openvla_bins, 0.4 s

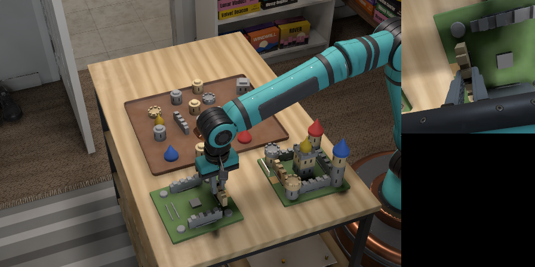R 48 153 1510, 4 75 66, -92 28 -27, 13. Camera 1165, -4 -75 -66

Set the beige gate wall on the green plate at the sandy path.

128 132 132 129 129 130 61
